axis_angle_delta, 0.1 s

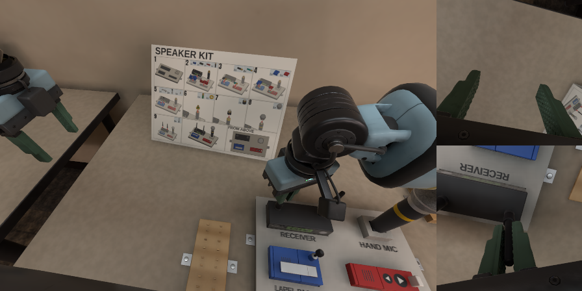R 406 -105 114, 0 0 -100, -43 90 0, 10. L 415 360 212, 0 0 -100, 100 0 0, 69. Base. Camera 207 10 482, 66 9 -75, 13 -99 0

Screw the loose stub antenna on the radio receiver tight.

right position: 0.0 0.0 0.0; rotation: 0.00 0.00 -1.00 23.4; gripper: 0.0
